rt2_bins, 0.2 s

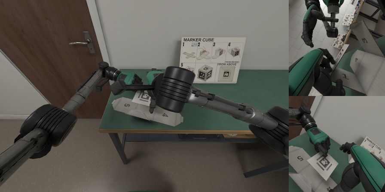R 458 -22 990, 30 6 -95, 95 2 30, 96, tips 15 -24 116, 21 119 115, 4 121 116, -13 123 111, -29 119 90. L 574 21 894, 3 -70 -72, 63 57 -52, 28, tips 16 -17 107, 16 -76 107, 6 -44 75, -10 -40 67, -21 -39 60. Base. Head 0 34. Camera 163 0 1259, 72 0 -69, 0 -100 0

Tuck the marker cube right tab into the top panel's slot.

0 128 139 126 120 122 118 0 128 128 128 128 128 128 128 128 128 128 128 128 128 128 128 128 128 128 128 128 128 181 128 128 128 128 128 128 128 128 128 128 128 128 128 128 128 128 128 128 128 128
